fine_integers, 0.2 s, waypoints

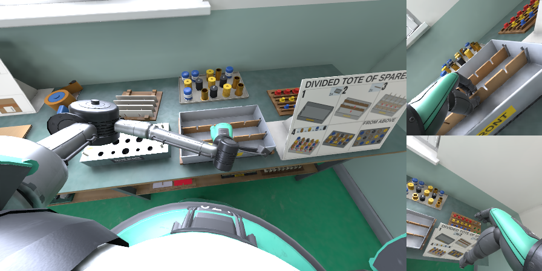R 418 -311 527, 0 0 -100, 100 0 0, 96, tips 15 -12 123, 21 106 124, 4 106 125, -13 107 122, -28 104 102. L 392 -29 40, 19 -1 -98, -98 -9 -19, 0, tips 19 -44 121, 22 -59 125, 4 -56 123, -10 -40 66, -21 -39 60. Base. Head 8 53. Camera 109 10 520, 52 9 -85, 14 -99 -1
41774,-31060,52660,22153,22199,13,9600,1493,-1203,12306,2112,10564,12424,394,10632,12533,-1255,10668,12163,-2816,10435,10223,39183,-2883,4035,-22184,20294,-2245,0,1864,-4432,12142,2166,-5858,12454,435,-5611,12260,-983,-4025,6639,-2118,-3885,5980,0,0,0,1437,9302

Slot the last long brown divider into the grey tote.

41758,-31031,52671,22152,22198,10,9600,1492,-1200,12307,2113,10562,12425,393,10631,12533,-1256,10665,12164,-2816,10434,10224,39079,-2773,3753,-22123,20257,-2056,0,1936,-5853,11478,2092,-5010,12153,461,-5003,11965,-988,-4006,6677,-2067,-3861,5918,-3,-3,0,1435,9295
